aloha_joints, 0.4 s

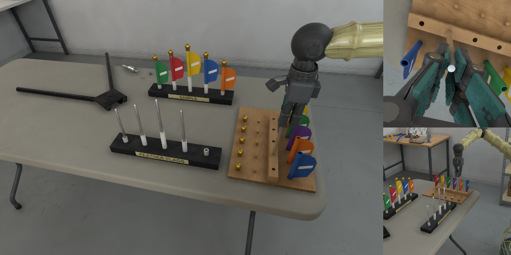R joints 139 65 48 122 108 83 0, 592 -345 936, 0 0 -100, 75 -66 0, 9. Torso joints 495. Camera 235 129 1394, 68 -31 -66, -45 -89 -5
[2.426, 1.133, 0.833, 2.131, 1.882, 1.453, 0.002, 0.08, 0.495]

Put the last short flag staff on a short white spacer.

[2.462, 1.040, 0.904, 2.050, 1.998, 1.512, 0.002, 0.00, 0.497]
